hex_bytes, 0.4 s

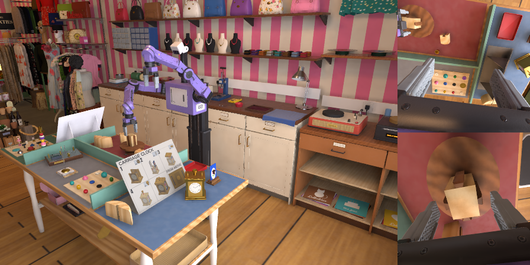R -543 772 2116, 0 100 0, 64 1 77, 85. L -321 368 1914, 0 100 0, 74 0 -67, 94. Base. Camera 934, -1 35 94, 100 2 0

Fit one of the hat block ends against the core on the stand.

C8E95D7427F37FAA841F8800800800800800800000800800800
